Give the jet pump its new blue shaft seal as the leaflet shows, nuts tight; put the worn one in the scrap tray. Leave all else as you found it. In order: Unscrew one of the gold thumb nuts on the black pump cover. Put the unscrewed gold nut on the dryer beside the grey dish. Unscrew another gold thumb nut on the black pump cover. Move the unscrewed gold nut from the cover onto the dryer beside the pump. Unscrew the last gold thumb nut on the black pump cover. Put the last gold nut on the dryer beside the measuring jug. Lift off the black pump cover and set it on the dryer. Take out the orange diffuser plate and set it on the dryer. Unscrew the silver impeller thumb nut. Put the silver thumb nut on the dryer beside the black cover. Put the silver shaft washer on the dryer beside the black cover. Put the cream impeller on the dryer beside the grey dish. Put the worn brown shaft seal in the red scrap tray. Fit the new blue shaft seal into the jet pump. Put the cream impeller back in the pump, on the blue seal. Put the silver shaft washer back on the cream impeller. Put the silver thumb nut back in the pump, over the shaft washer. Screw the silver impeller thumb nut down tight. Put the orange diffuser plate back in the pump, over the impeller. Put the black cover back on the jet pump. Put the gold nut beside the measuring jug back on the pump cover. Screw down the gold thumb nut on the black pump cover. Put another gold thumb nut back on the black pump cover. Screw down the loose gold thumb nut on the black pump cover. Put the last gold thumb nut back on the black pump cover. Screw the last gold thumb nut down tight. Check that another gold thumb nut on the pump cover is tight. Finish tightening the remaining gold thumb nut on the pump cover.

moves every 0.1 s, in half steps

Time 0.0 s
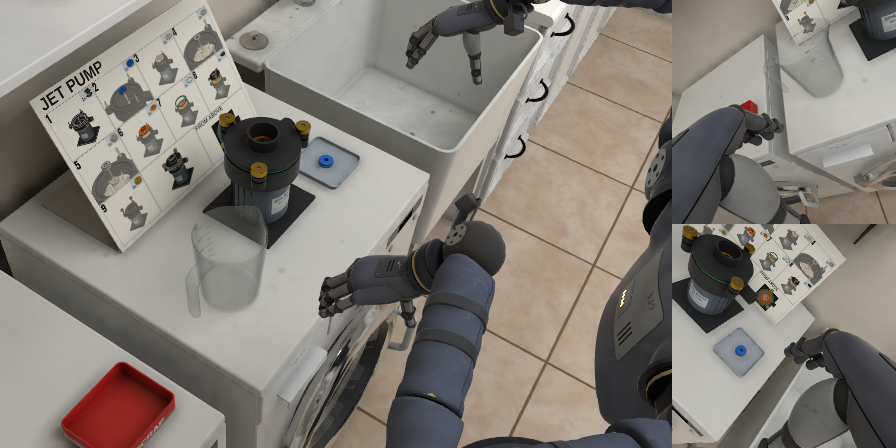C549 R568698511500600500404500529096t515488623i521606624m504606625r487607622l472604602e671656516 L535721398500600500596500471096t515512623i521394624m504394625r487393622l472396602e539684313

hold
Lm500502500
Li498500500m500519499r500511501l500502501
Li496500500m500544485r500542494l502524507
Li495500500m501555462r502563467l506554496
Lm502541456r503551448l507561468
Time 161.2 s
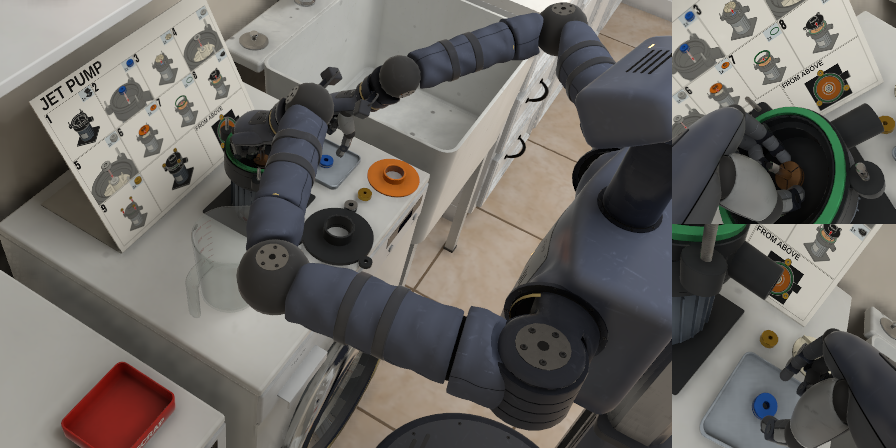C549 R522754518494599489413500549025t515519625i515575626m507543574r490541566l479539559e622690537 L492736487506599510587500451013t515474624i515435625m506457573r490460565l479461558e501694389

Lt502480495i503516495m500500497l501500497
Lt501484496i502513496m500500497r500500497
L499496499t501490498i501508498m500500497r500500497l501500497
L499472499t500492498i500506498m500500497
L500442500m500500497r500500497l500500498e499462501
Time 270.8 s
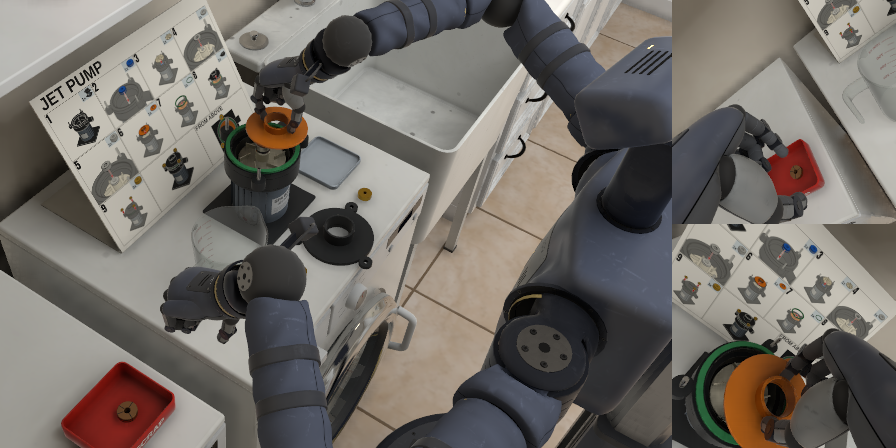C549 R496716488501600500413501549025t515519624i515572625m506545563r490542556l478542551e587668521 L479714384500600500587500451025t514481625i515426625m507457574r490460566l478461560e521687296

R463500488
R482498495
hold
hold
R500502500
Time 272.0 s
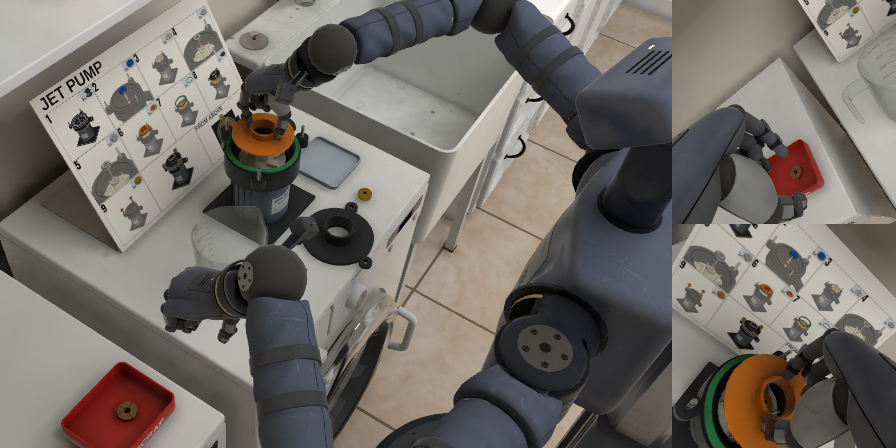C549 R492719487500600500413500549025t515519624i515572625m506545563r490542556l478542551e582670518 L479714384500600500587500451025t514481625i515426625m507457574r490460566l478461560e521687296

R500534500
R501528501
R501522501
R500520500e501502501
R501522499
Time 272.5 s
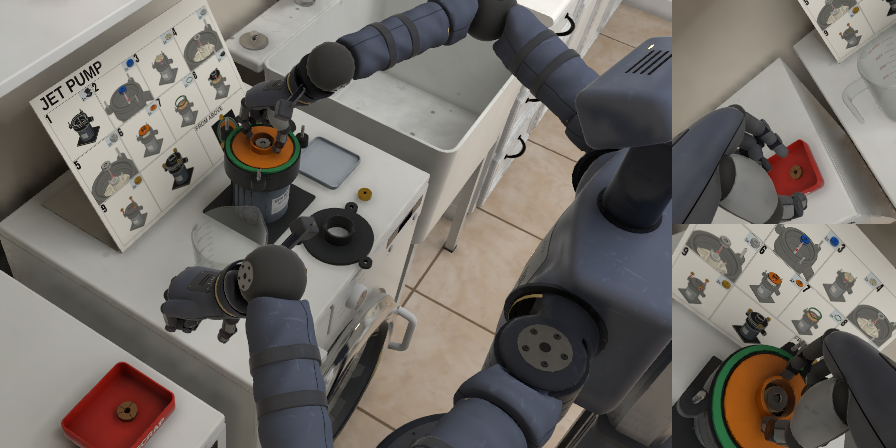C549 R492726487500600500413500549025t515519624i515572625m506545563r490542556l478542551e582673519 L479714384500600500587500451025t514481625i515426625m507457574r490460566l478461560e521686296

R501514499
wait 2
Rt501517497i502483497r500501500
Rt500506499i500494499
Rt500499500i500501500r500499500
Rt500498500i500502500r500499500
Rt500497500i500503500
Rt500496500i500504500
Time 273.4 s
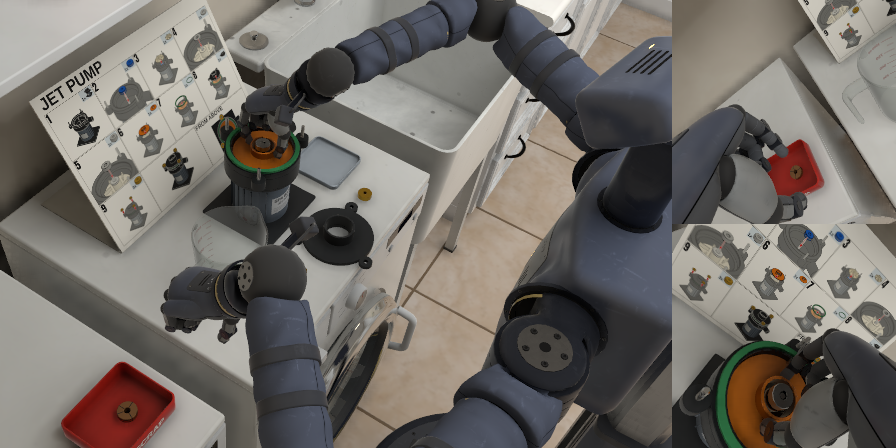C549 R492728487500600500413500549028t515517624i515575625m506545563r490542556l478542551e582674519 L479714384500600500587500451025t514481625i515426625m507457574r490460566l478461560e521686296

Rt500489500i500512500m500499505r500500503l500500503
Rt500487500i500514500m500498507r500499504l500499503
Rt500490500m500498508r500499507l501498506
Rm500500506l500499503
Rt500499500m500501504r500500504l500500503
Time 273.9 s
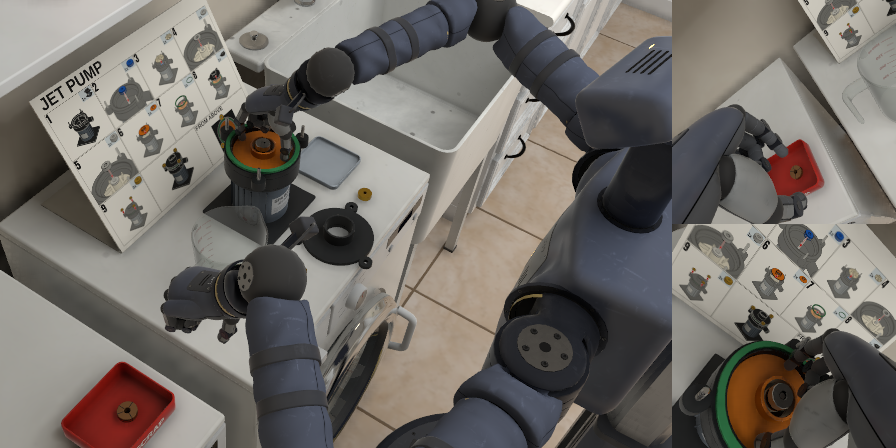C549 R492728487500600500413500549049t515503624i514590625m506543572r490540563l479540556e582674519 L479714384500600500587500451025t514481625i515426625m507457574r490460566l478461560e521686296

Rl500500502
Rr500500502
Rm500500501
Rl500500501
hold
R500498500
R500486500l501499501
R500472500
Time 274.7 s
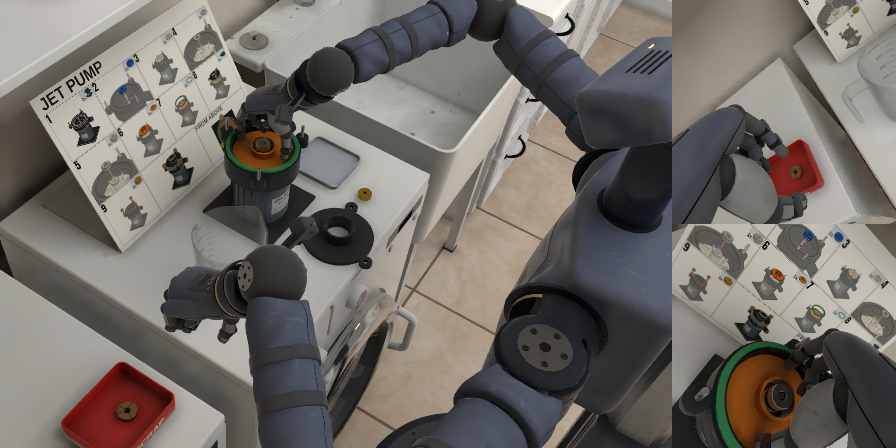C549 R492727487500600500413500549049t515503624i514590625m506544574r490540566l478539559e582673519 L479714384500600500587500451025t514481625i515426625m507457574r490460566l478461560e521686296

R500462500
R503454497
R517448492500496500500
R534452487500492500500
R550468480500490500500e532478516
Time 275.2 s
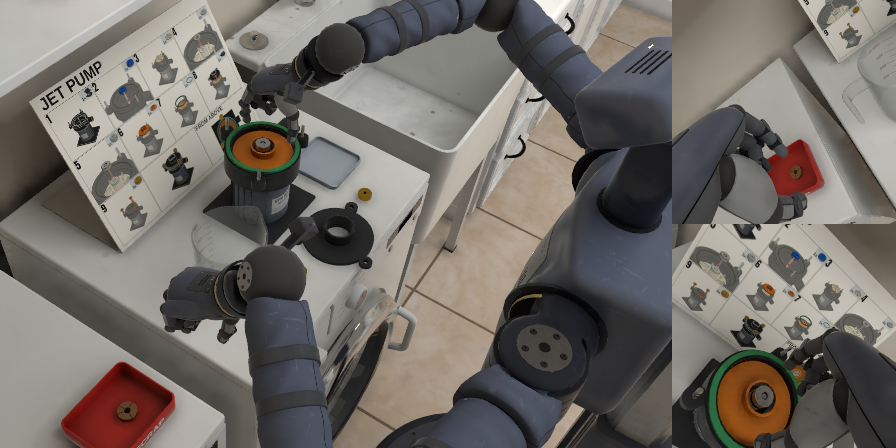C549 R495716485500600500411500547049t515503624i514590625m506544574r490540566l479539560e585668520 L479714384500600500587500451025t514481625i515426625m507457574r490460566l478461560e521686296

R563490473500486500500e536488521
R576500466500482500500e545494526
R586502462500482500500e547498527
R593502461499482499500e549500525
R591510460499480499500e546502522
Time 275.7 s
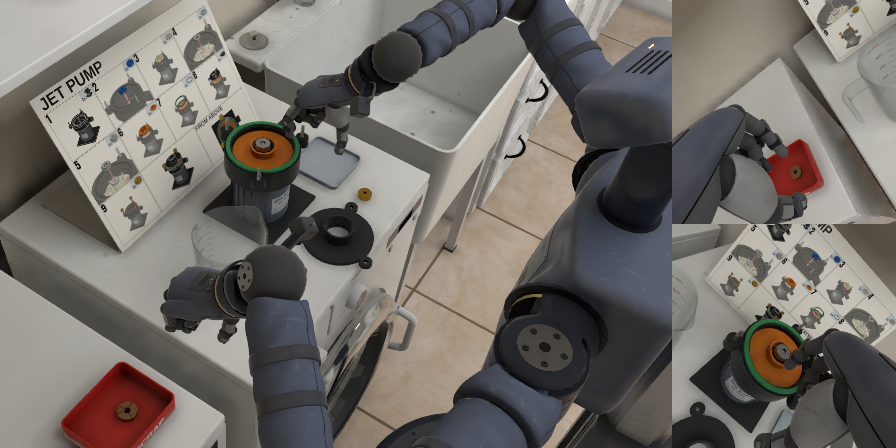C549 R516715476499600500406499533049t515503624i514590625m506544574r490540566l479539560e597667526 L479714384500600500587500451025t514481625i515426625m507457574r490460566l478461560e521687296

R577536465500480497500
R557566476500482497500
R530588488499486499500
R510598496500488500500
R501602499500490500500e496554507
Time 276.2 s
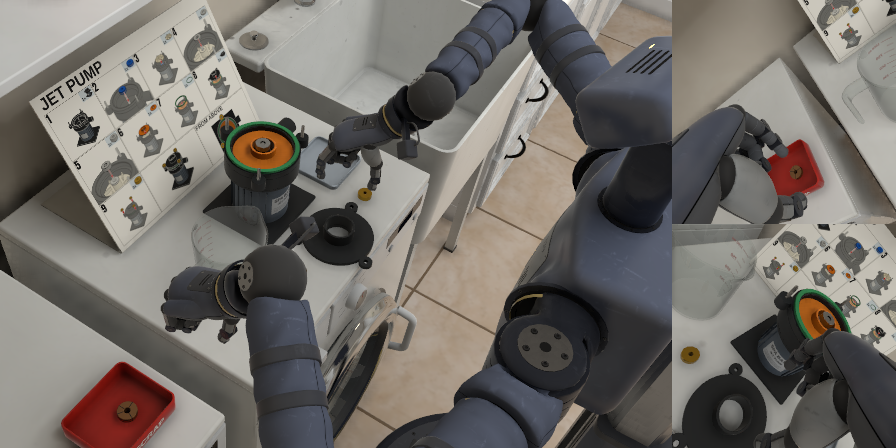C549 R528729471500600500402500520049t515503624i514590625m506544574r490540566l479539560e602676531 L479714384500600500587500451025t514481625i515426625m507457574r490460566l478461560e521686296

R500598500500490500500e496548504
R500580500 Le499504501
R501558499500496500500
R500534500
R500516500
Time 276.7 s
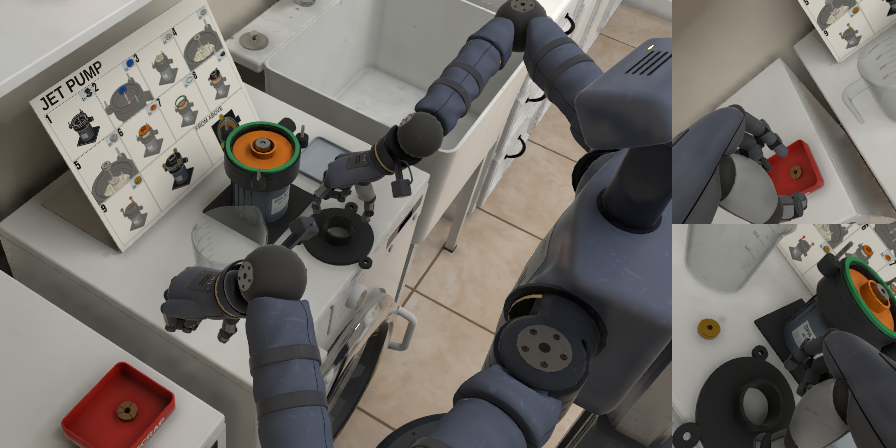C549 R528751471500600500401500513049t515503624i514590625m506544574r490540566l479539560e601686531 L479714384500600500587500451025t514481625i515426625m507457574r490460566l478461560e521687296

hold
R500502500
hold
hold
hold
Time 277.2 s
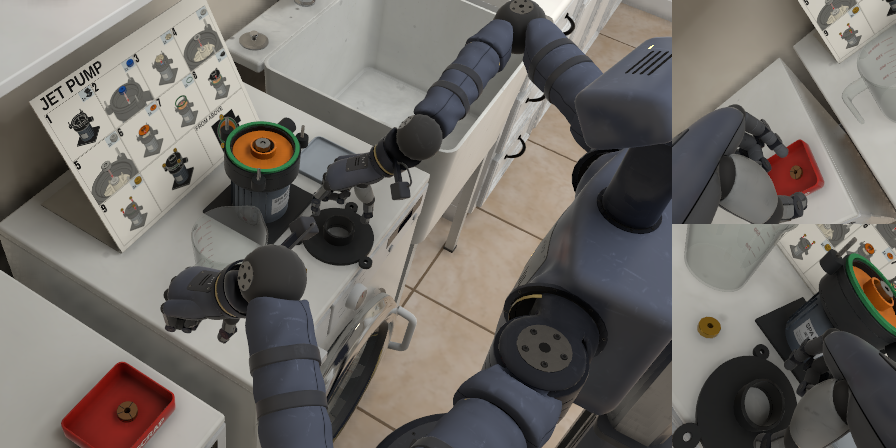C549 R528752471500600500401500513049t515503624i514590625m506544574r490540566l479539560e601687531 L479714384500600500587500451025t514481625i515426625m507457574r490460566l478461560e521687296

R501522499
R501542499e496522498
R501544501e494518497
R500534500
R500518500
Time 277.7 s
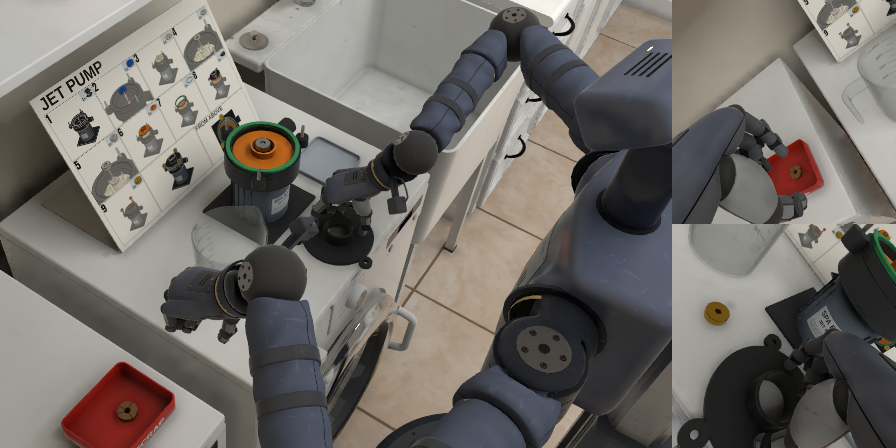C549 R528761471500600500401500513049t515503624i514590625m506544574r490540566l479539560e600691531 L479714384500600500587500451025t514481625i515426625m507457574r490460566l478461560e520687296

R500506500
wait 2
Rt500504500i500496500
hold
Rt500504500i500495500
Rt500504500i500495500
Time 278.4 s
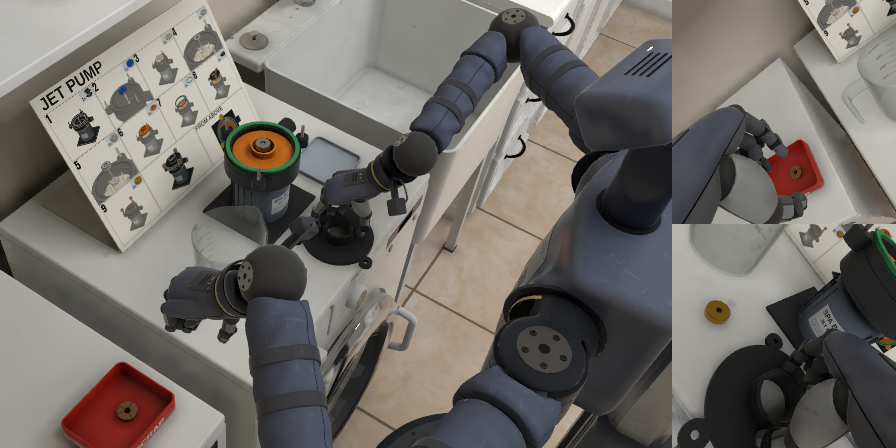C549 R528761471500600500401500513044t515506624i515586625m506544574r490540566l479539560e600692531 L479714384500600500587500451025t514481625i515426625m507457574r490460566l478461560e520687296

Rt500504500i500495500
Rt500504500i500495500
Rt500503500i500495500
Rt500503500i500495500
Rt500499500i501500500
Rt501507499i501492499m500500499r500500499l500500499
Rt501517498i502483497m500500497r500500497l500500498
Rt502524497i503477496l501500497
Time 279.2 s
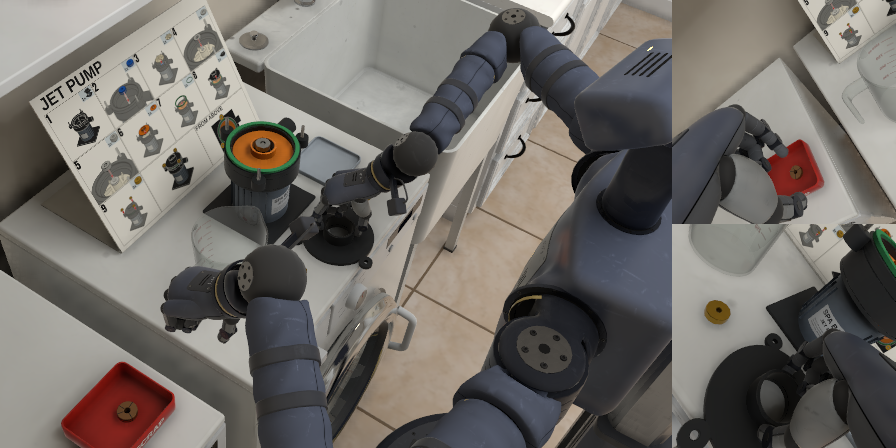C549 R528761471500600500401500513035t515511624i515579625m506544574r490540565l479539559e600692531 L479714384500600500587500451025t514481625i515426625m507457574r490460566l478461560e520687296

Ri502478496m500500497r500500497
Rt502525496i502476495m500500497r500500497l501500497
R501496499m500500497
R500478500m500500497r499500497l500500498
R500454500m500500497r499500497l500500498
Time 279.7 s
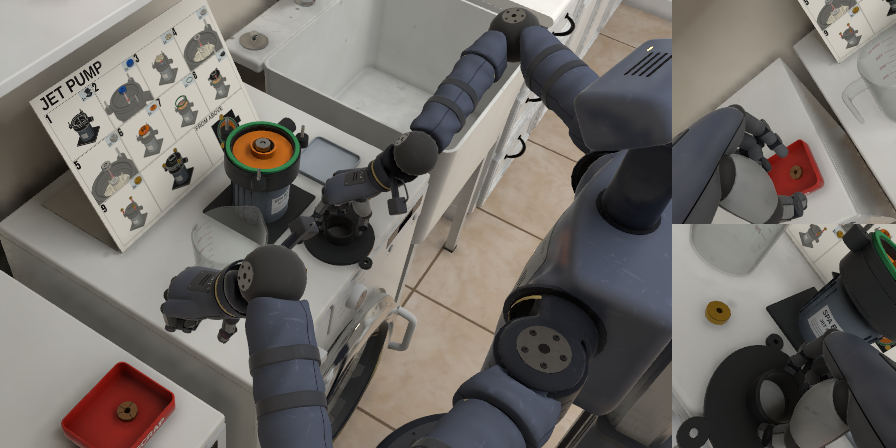C549 R529760471500600500401500513033t515513624i515578625m506544568r490540560l480539555e600691531 L479714384500600500587500451025t514481625i515426625m507457574r490460566l478461560e520687296

R500428500500508500500
R501408499500516500500m500500497r500501498l500501498e497448497
R500398500500518500500e497442497
R500398500500518500500e496440493
R500400500500520500500t501524496m500501498r500501499l500501499e493442490
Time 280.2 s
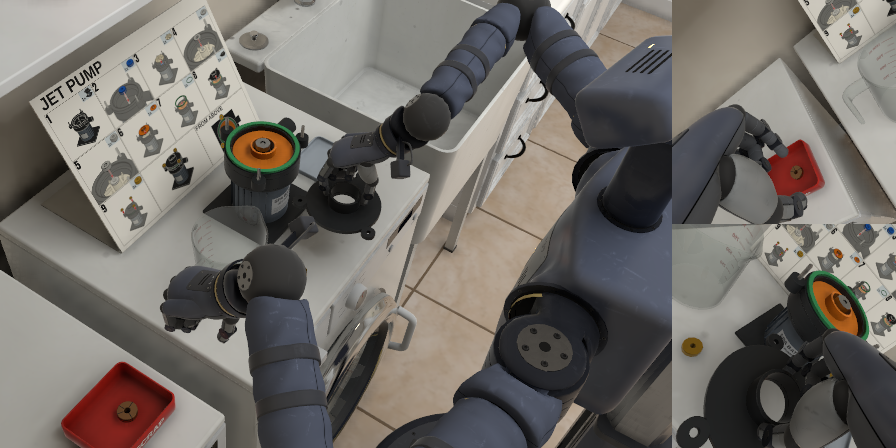C549 R528736471499600500403499525033t515513624i515578625m506544565r490541558l479540552e600678530 L479714384500600500587500451025t514481625i515426625m507457574r490460566l478461560e521686296

R500402500500520500500e493446487
R491402503500520500500e492444483
R480412508500522500500r500501499l500501499e486448480
R454440519500526497500
R429472532499530499500
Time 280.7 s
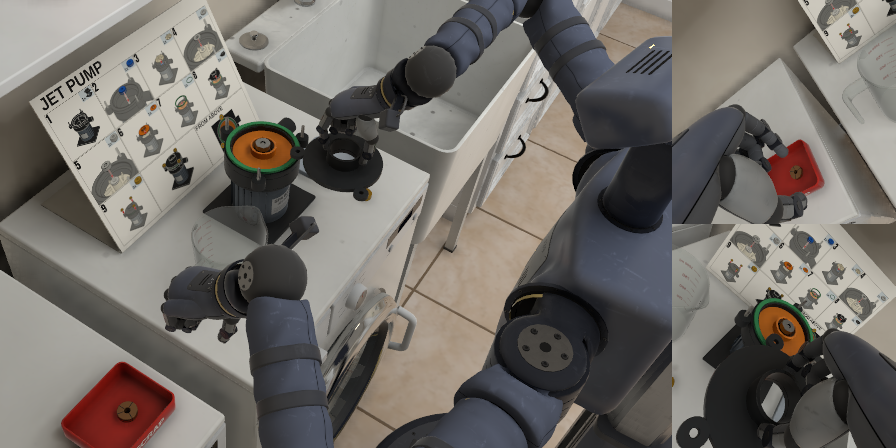C549 R524714473500600500411500545034t515512624i515578625m506545563r490542556l478542551e597665526 L480714384500600500587500451025t514481625i515426625m507457574r490460566l478461560e521686296

R413490539500532500500
R407494542501532501500
R409496540501532501500e443496460
R413496539501532501500e446496458
R429496532501526501500e453500462
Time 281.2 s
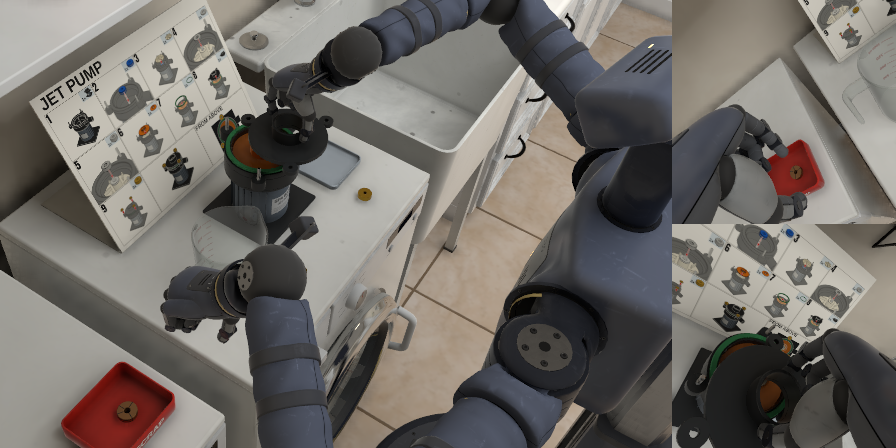C549 R502712482500600500425501567034t515512624i515578625m506545563r490542556l478542551e582665517 L479714384500600500587500451025t514481625i515426625m507457574r490460566l478461560e521687296

R447498523501518501500e464504471
R469498516501512501500e479500481
R486498508
R494496503
hold
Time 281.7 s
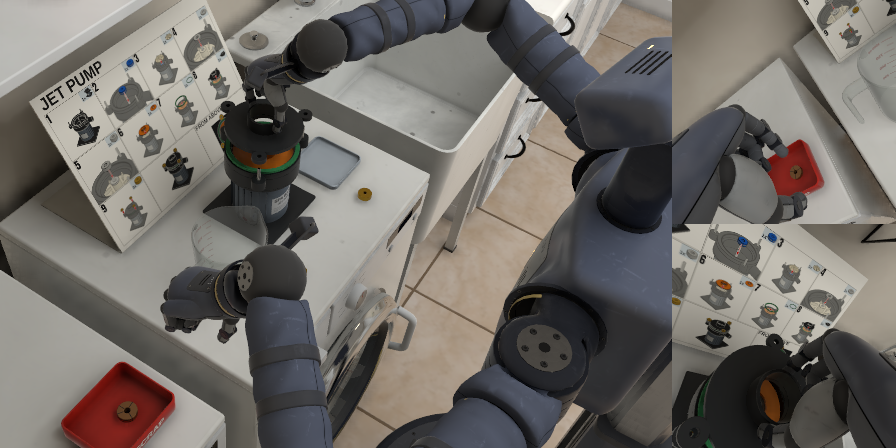C549 R492711487500600500434500576034t515512624i515578625m506545563r490542556l478542551e577665512 L479714384500600500587500451025t514481625i515426625m507457574r490460566l478461560e521687296

hold
R500500500
hold
hold
R501518501
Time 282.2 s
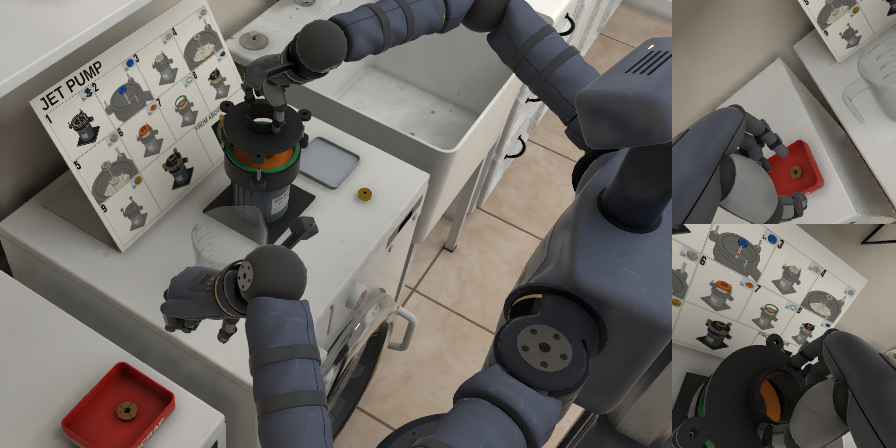C549 R492712487500600500434500575034t515512624i515578625m506545563r490542556l478542551e577665512 L479714384500600500587500451025t514481625i515426625m507457574r490460566l478461560e521687296

R501536501500498500500
R501536501
R501526501
R503526500
R501528499
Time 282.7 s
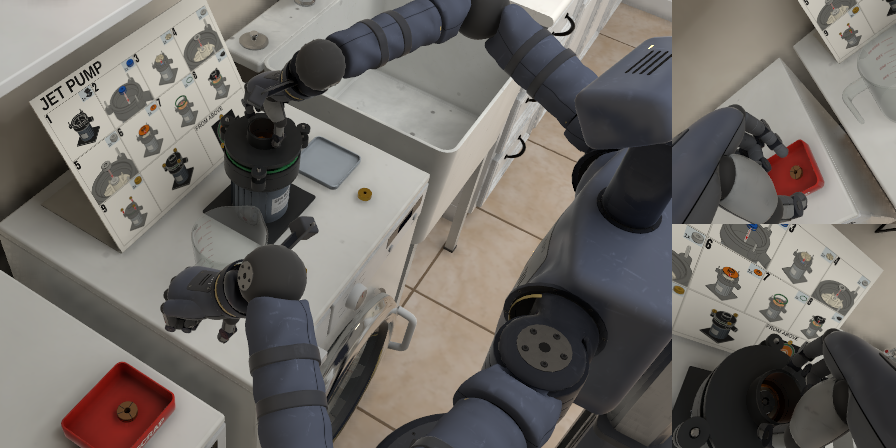C549 R492721487500600500434500575034t515512624i515578625m506545563r490542556l478542551e577669513 L479714384500600500587500451025t514481625i515426625m507457574r490460566l478461560e521687296

R500518500
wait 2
Rt500518497i502482497r500501500
Rt500506500i501494500
Rt500499500i500501500r500499500
Rt500498500i500502500r500499500
Rt500497500i500503500
Rt500496500i500503500
Rt500497500
Rt500499500i500503500m500499505r500498502l500499501
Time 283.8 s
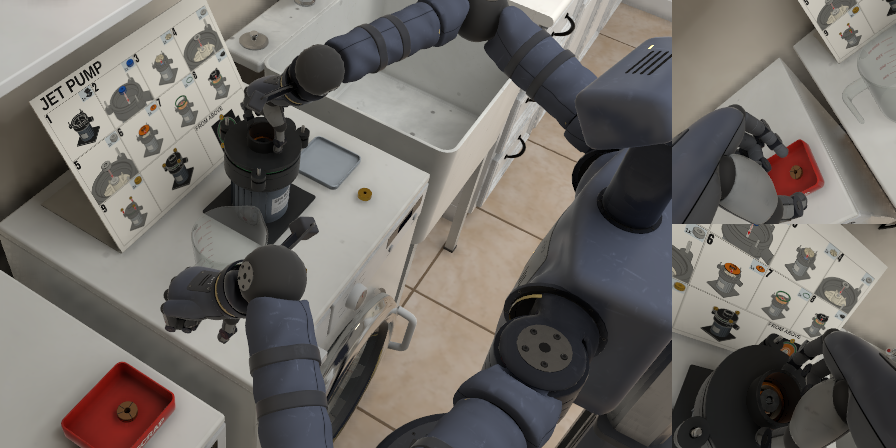C549 R492722487500600500434500575041t515507624i515582625m506545563r490542556l478542551e577671513 L479714384500600500587500451025t514481625i515426625m507457574r490460566l478461560e521687296

Rt500501500i500502500m500500506r500499506l501498505
Rt500502500m500500506l500499504
Rm500500506r500500504l500499503
Rm500499505l500500502
R500496500r500500502
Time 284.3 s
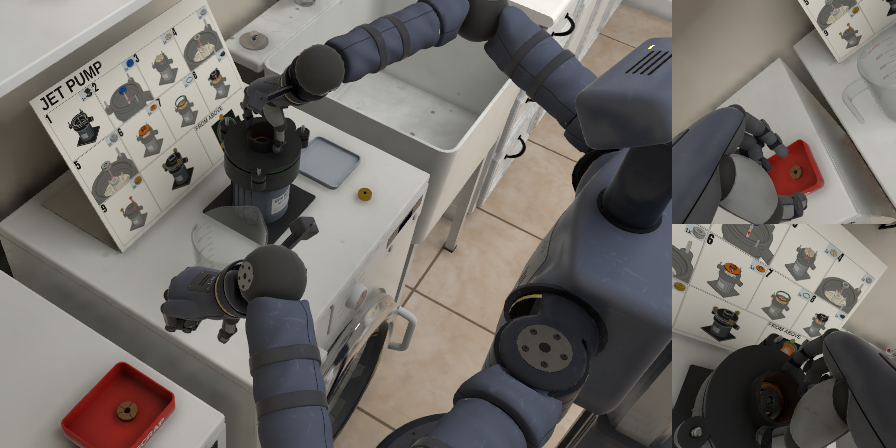C549 R492722487500600500434500575040t515509624i515584625m506544572r491540562l478540556e577671513 L479714384500600500587500451025t514481625i515426625m507457574r490460566l478461560e521687296

R500478500m500500502l500500502
R503460494r500500502e504474496
R515450472500498500500r500500502l500500502
R527450444l501499502
R539468419500496500500
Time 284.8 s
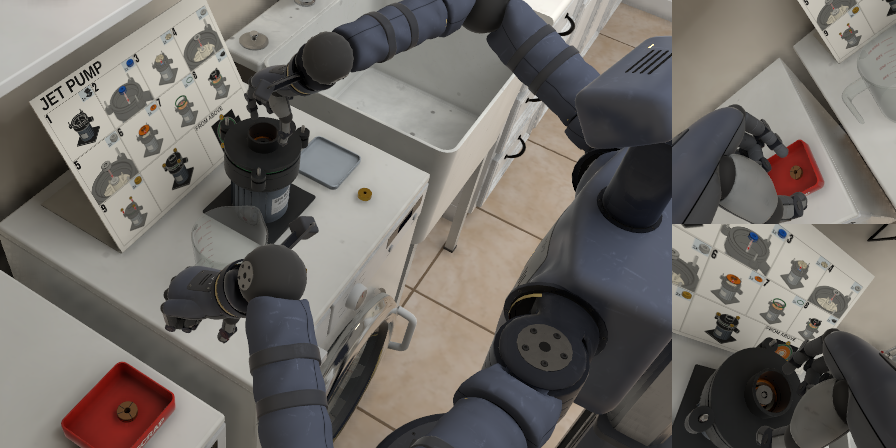C549 R495713482500600500433500574040t515509624i515584625m506544574r491540565l478539559e577665512 L479714384500600500587500451025t514481625i515426625m507457574r490460566l478461560e521687296

R546488406
R547498402500498500500e482482473
R548502402500496500500e478478466
R548506402
R544516410499498499500
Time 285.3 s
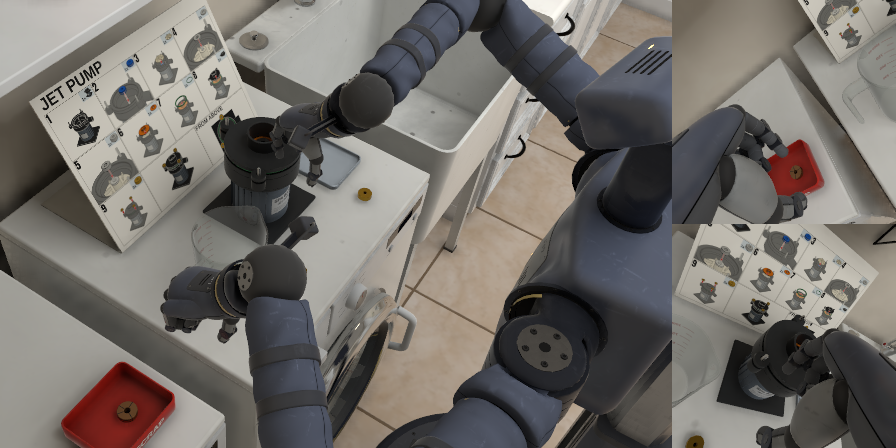C549 R507712456499600500431499572040t515509624i515584625m506544574r491540565l479539559e572660504 L479714384500600500587500451025t514481625i515426625m507457574r490460566l478461560e521687296

R528552440499498499500
R513588473499498499500
R503606494499498499500e480552497
R500610500e483550497
R501610499500498500500
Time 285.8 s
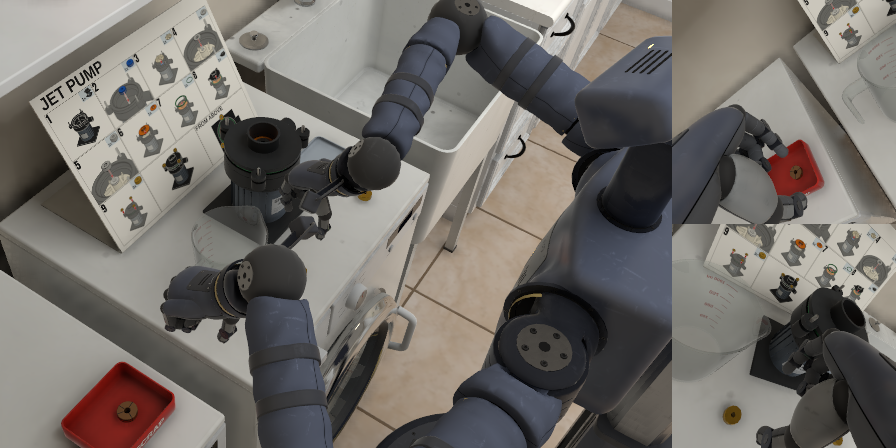C549 R511734448500600500430500571040t515509624i515584625m506544574r491540565l479539559e565670500 L479714384500600500587500451025t514481625i515426625m507457574r490460566l478461560e521687296

R501606499
R500586500500498500500
R501564501
R501538501
R501520499
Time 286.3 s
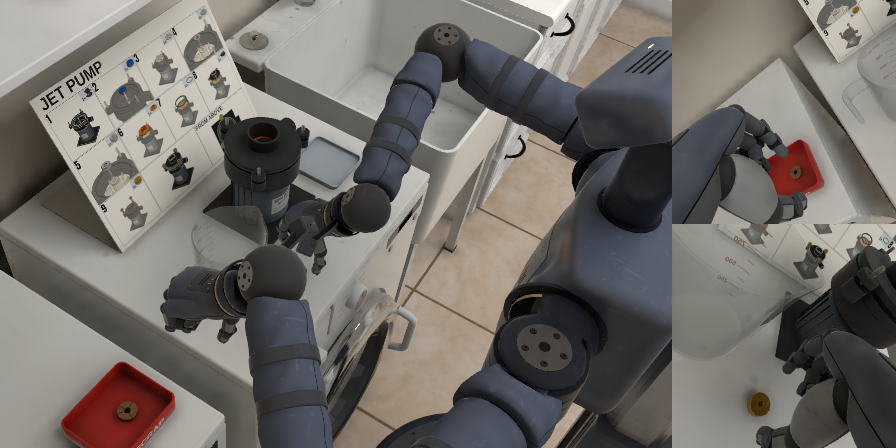C549 R511754448500600500429500570040t515509624i515584625m506544574r491540565l479539559e563683500 L479714384500600500587500451025t514481625i515426625m507457574r490460566l478461560e521686296

R500506500
R500502500
hold
hold
R501512499t500508500i500492500
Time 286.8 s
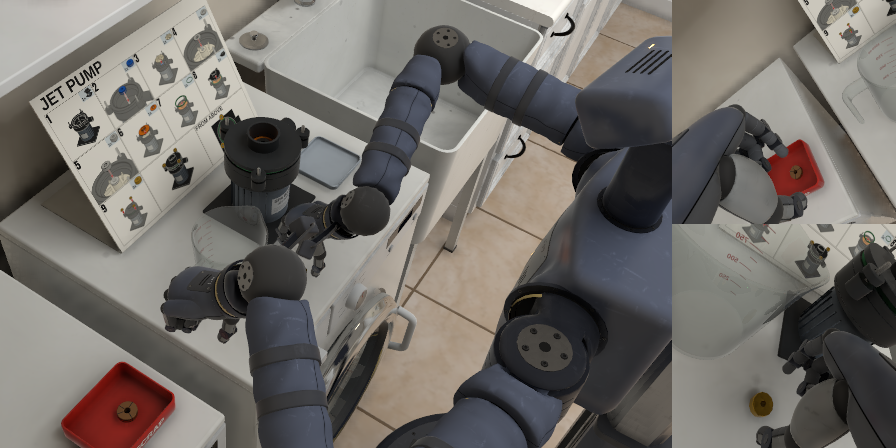C549 R511755447500600500429500570040t515509624i515584625m506544574r491540565l479539559e563683499 L479714384500600500587500451025t514481625i515426625m507457574r490460566l478461560e521686296

R501524499t500502500i500497500e497508497
R501530499t500509499i501490499m500500498r499500499l500501499e497510497
R500526500t500503500i500495500m499500500r500500501l500500501
R500522500t500503500m500500501r500500501l500500501
R500518500t500503500m500500501l500500501
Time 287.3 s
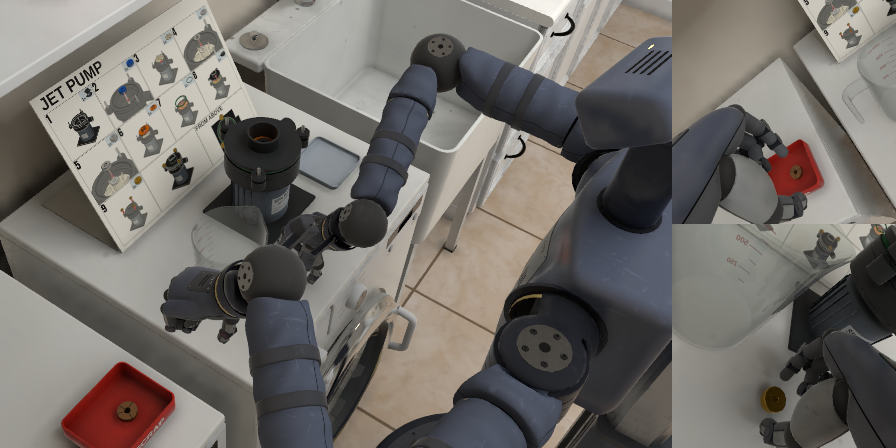C549 R511762447500600500429500570028t515517624i515575625m506544574r490540566l479539560e562687498 L479714384500600500587500451025t514481625i515426625m507457574r490460566l478461560e521687296

R500516500t501508499i501492499m500500499r500500499l500500499
R500510500t500502500i500499500m499500500r499500500l501500500
R500504500t500505499i501494499m500500499r500500499l500500499
Rt499498500i499503500m500500501r500500501l500500501
hold
hold
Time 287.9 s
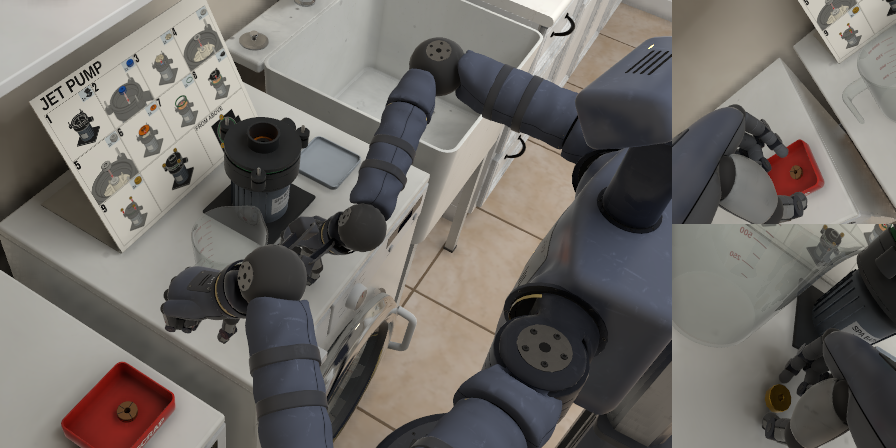C549 R511764447500600500429500570022t515521624i515572625m506543574r490540566l478539560e562688498 L479714384500600500587500451025t514481625i515426625m507457574r490460566l478461560e521687296

Rt500503501i500497501
hold
Rt500504500i500495500l500500499
Rt500505500i500493500
Rt500505500i500493500
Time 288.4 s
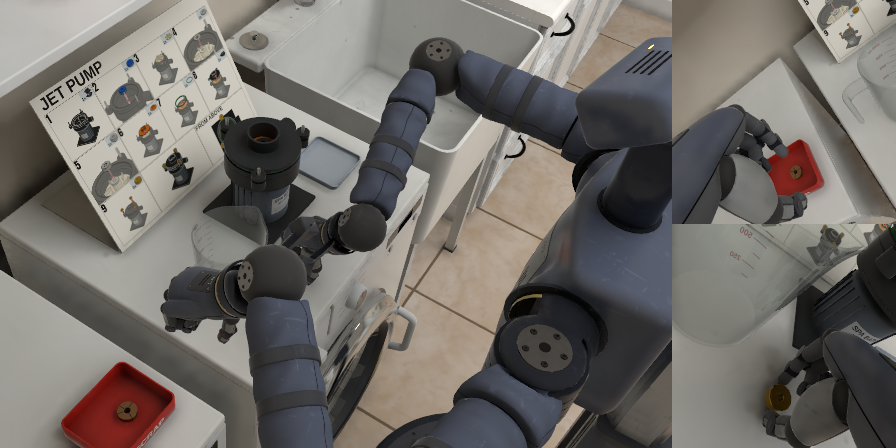C549 R511764447500600500429500570016t515525624i515568626m506543574r490540567l478539560e562688498 L479714384500600500587500451025t514481625i515426625m507457574r490460566l478461560e521687296

Ri500494500
Rt500500499
Rt500506498i501492497m500500499r500500499
Rt501513496i502486495m500500497r500500497l501501498
Rt502519495i503483494
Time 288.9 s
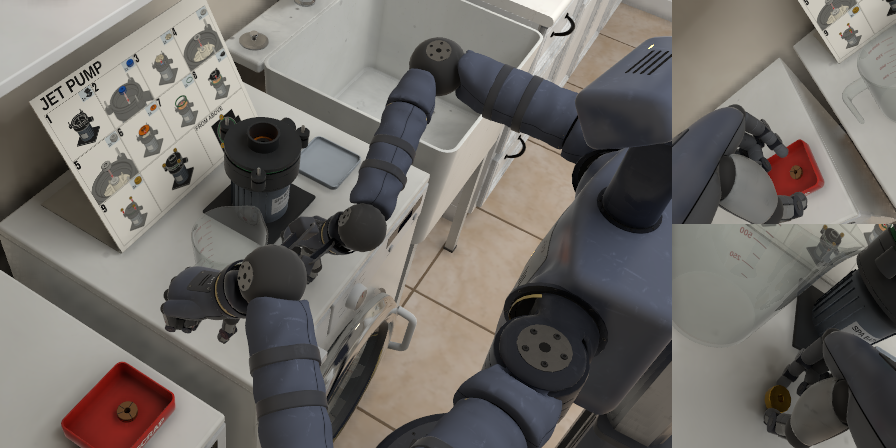C549 R511764447500600500429500570012t515526624i515563625m506544573r490540565l478539559e562688498 L479714384500600500587500451025t514481625i515426625m507457574r490460566l478461560e521687296

Rm500500497r500500497l501501497
Rm500500497r500500497
R500488500t501517495m500500497r500500497l500500498
R500468500m500500497r500500497l500500498
R501440501500502500500e504462504
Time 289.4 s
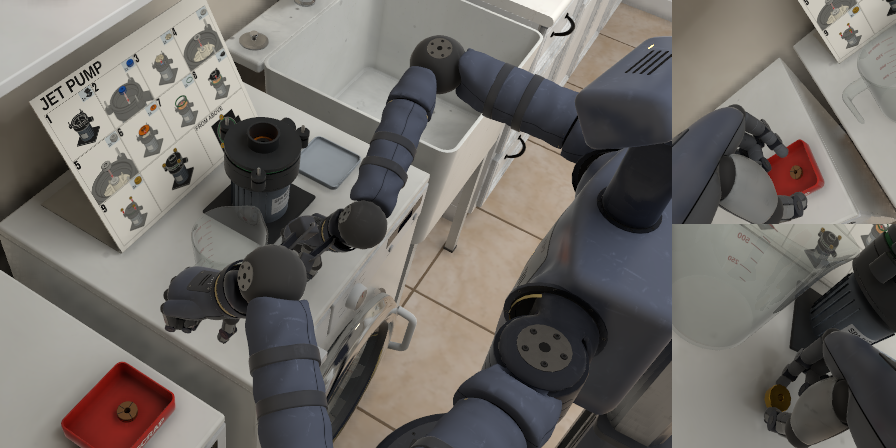C549 R511761447500600500429500570011t515528624i516563625m506544568r490540561l479540555e562687498 L479714384500600500587500451025t514481625i515426625m507457574r490460566l478461560e521687296

R501412501500506500500m500500497r500500497l500501498e506446503
R500392500500510500500e507442502
R501386499500512500500m500500497r500501497l500501498e508442500
R500386500500514500500e509440495
R500388500500514500500t502517496m500501498l500501498e509440492
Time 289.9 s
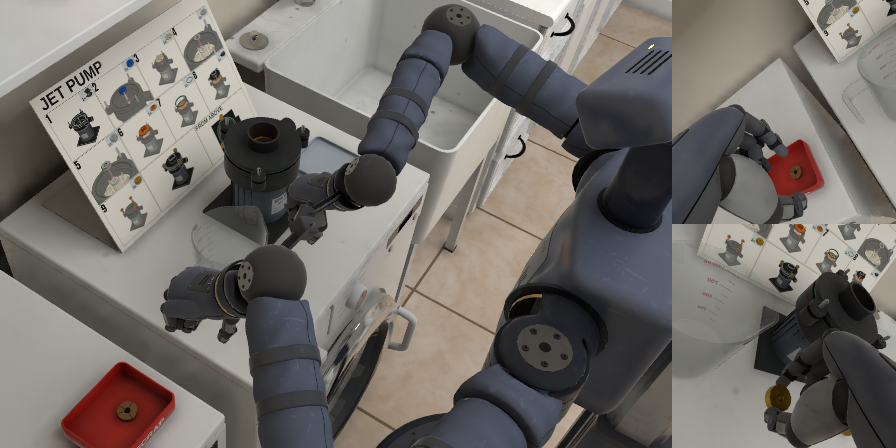C549 R511734447499600500436500577011t515528624i516563625m506544564r490541557l478541552e564672499 L479714384500600500587500451025t514481625i515426625m507457574r490460566l478461560e521687296

R494394508500514500500m500501498r499501499e511448495
R482406525501516499500e517436492
R465434550501518499500e518446496
R447468572500520500500t502517495r500501499e514474506
R437494588500520500500e507500510
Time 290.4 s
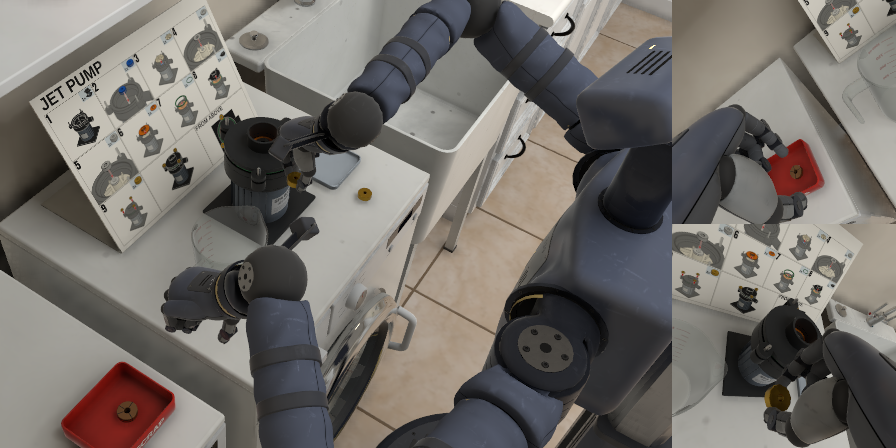C549 R504714457500600500448500586011t515528624i516563625m506545563r490542556l478542551e568659498 L480714384500600500587500451025t514481625i515426625m507457574r490460566l478461560e521686296

R433500595500522500500
R433500595500522500500
R436500592501520501500
R434500590501520501500
R433498592501522501500
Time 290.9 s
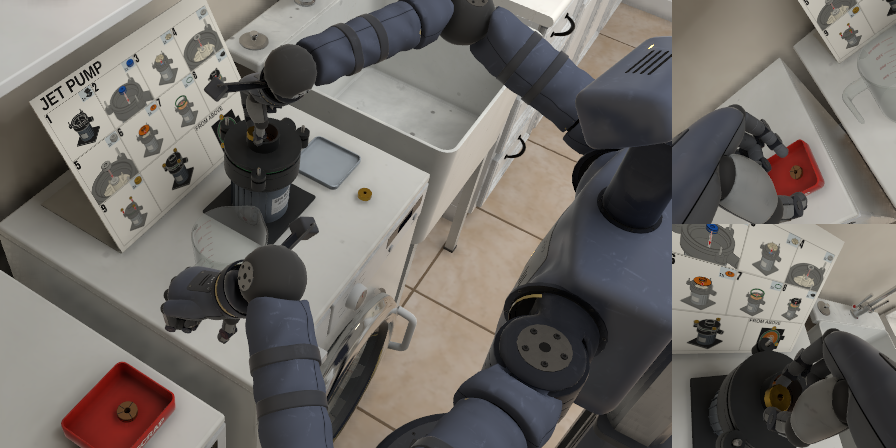C549 R489713479501600500464500593011t516528624i516563625m506545563r490543556l478542551e566663498 L479714384500600500587500451025t514481625i515426625m507457574r490460566l478461560e521687296

R440500582501520501500
R453500564501514501500
R469502543501510501500
R484500524
R493500510501502501500
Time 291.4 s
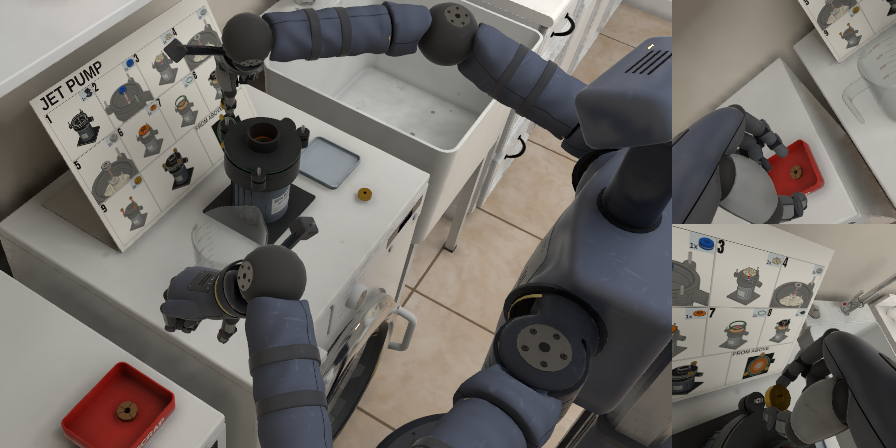C549 R476713497501600500478501597011t516528624i516563625m506545563r490543556l478542551e560668491 L479714384500600500587500451025t514481625i515426625m507457574r490460566l478461560e521687296

hold
hold
R500500500
hold
hold
R499512501
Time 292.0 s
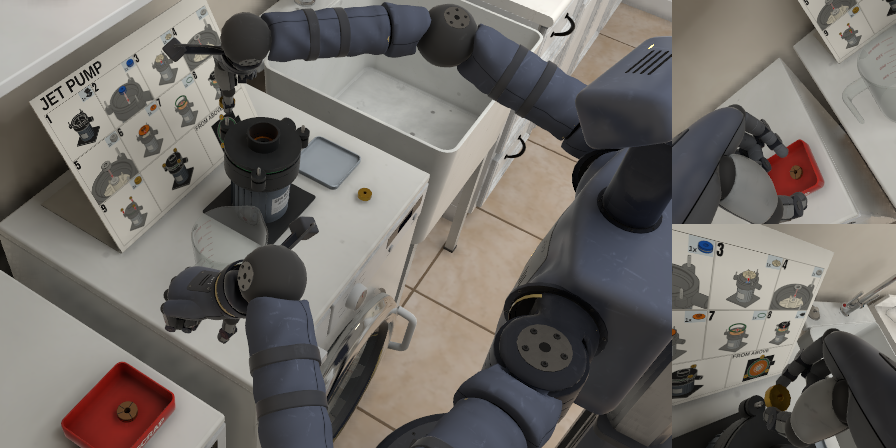C549 R475713497500600500478500598011t516528624i516563625m506545563r490543556l478542551e560668491 L479714384500600500587500451025t514481625i515426625m507457574r490460566l478461560e521687296

R500526503
R500530503
R501526501
R500522500
R500516500
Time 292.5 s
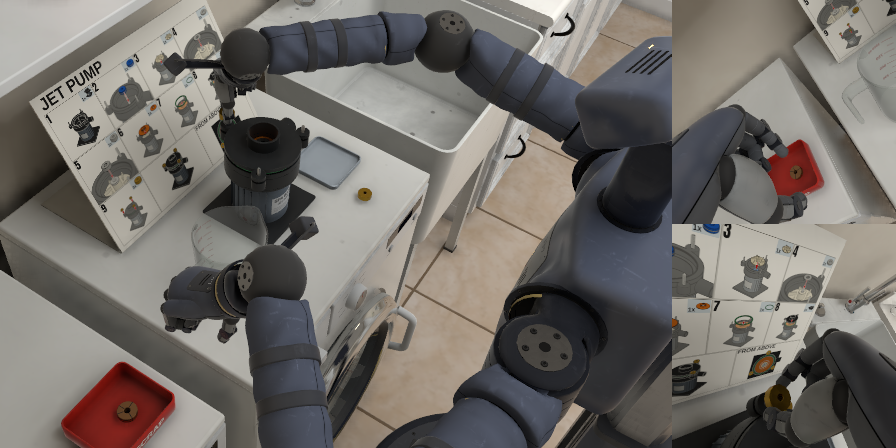C549 R475720498500600500478500598011t516528624i516563625m506545563r490543556l478542551e560672492 L479714384500600500587500451025t514481625i515426625m507457574r490460566l478461560e521687296

R500512500
R501514501
hold
hold
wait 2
Rt502517495i501485495r500501500
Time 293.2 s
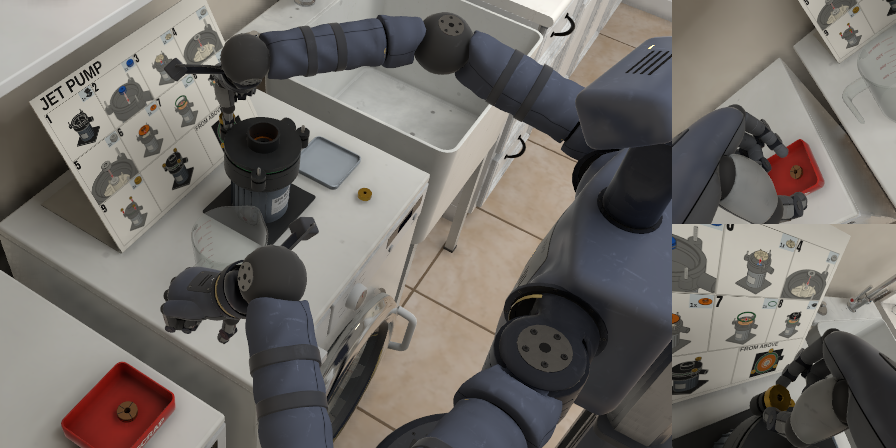C549 R475722497500600500478500598012t516527624i516563625m506545563r490543556l478542551e560673492 L479714384500600500587500451025t514481625i515426625m507457574r490460566l478461560e521687296

Rt501509498i500492498
Rt499500500i501500500r500499500
Rt500499500i501501500r500499500
Rt500498500i501503500
R500502500t500497500i500504500
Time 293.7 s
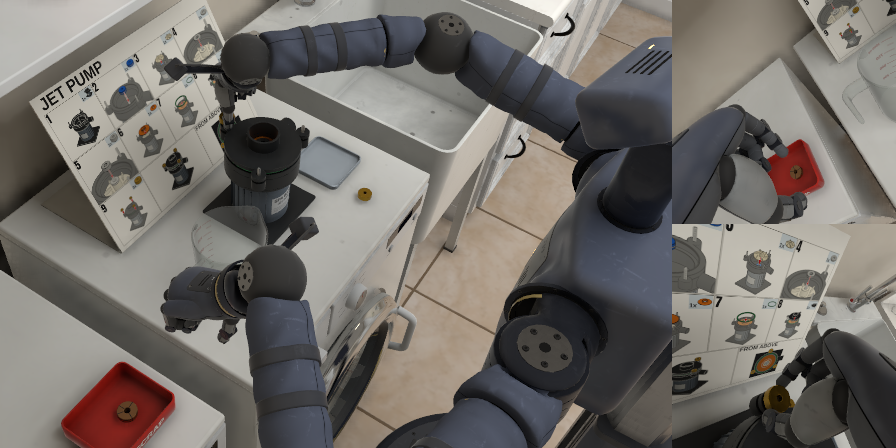C549 R475722498500600500478500598015t516525625i516565625m506545562r490542556l478542551e560673492 L479714384500600500587500451025t514481625i515426625m507457574r490460566l478461560e521687296

Rt500496500i500505500m500499503r500499502l500499501
Rt499497500i499504500m500499507r500499506l501497503
Rt499499500i499503500m500499508r500499505l500499504
Rm500500506l500499503
Rt500501500m500500502r500500502l500501504
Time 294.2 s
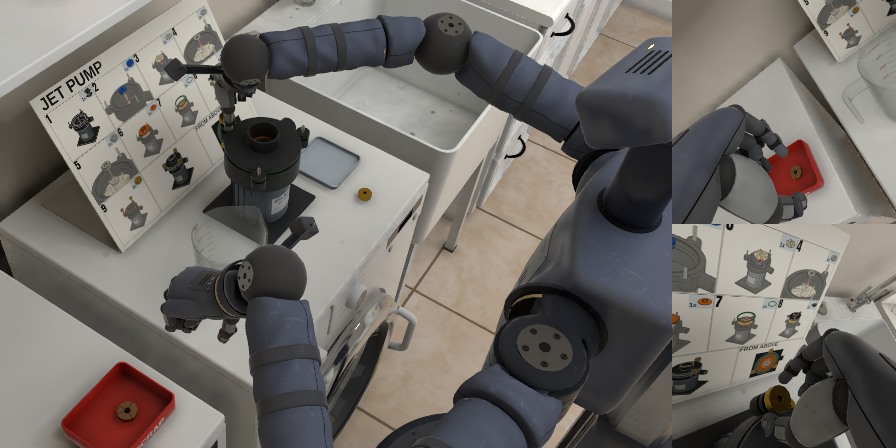C549 R475723498500600500478500598021t515522625i515570625m506543570r490541561l478540554e560673492 L479714384500600500587500451025t514481625i515426625m507457574r490460566l478461560e521687296

Rm500500502r500500502l501499504
Rm500500502r500500502l501499504
Rr500500502
R500498500m500500502r500500502
R493498487r500500502
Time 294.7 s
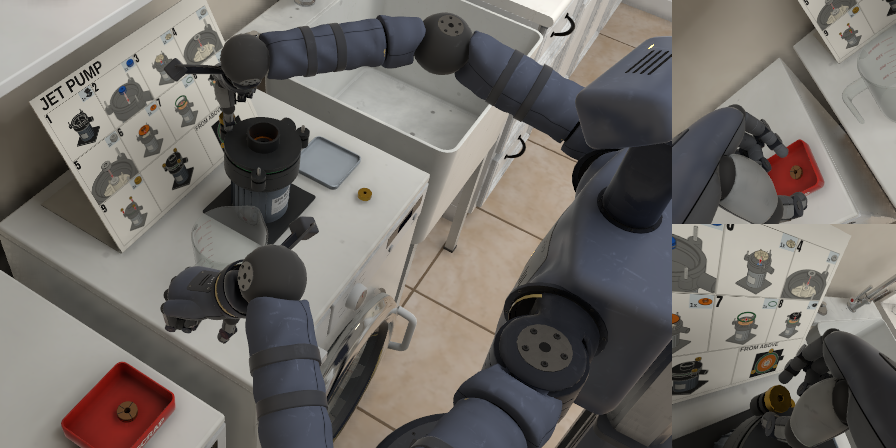C549 R475723497500600500478500598020t515522625i515571625m506543573r490541564l479539559e560673492 L479714384500600500587500451025t514481625i515426625m507457574r490460566l478461560e521687296

R481498463
R487500463e484512471
R512500486
R538500508
R554500510i499494499
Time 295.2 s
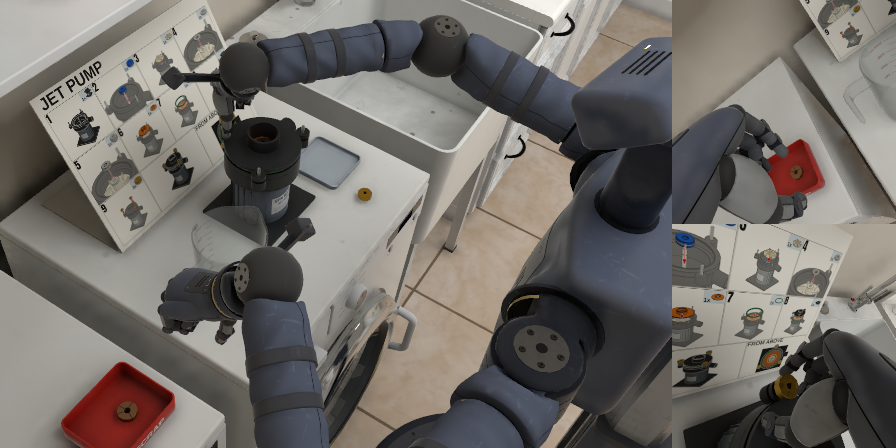C549 R476723493500600501478499597024t515522625i516579626m506543574r490541565l479539559e559674492 L479714384500600500587500451025t514481625i515426625m507457574r490460566l478461560e521687296

R545498524i499490499
R513496554i499488499
R480498558i500496500
R463504525i500501500
R455502496
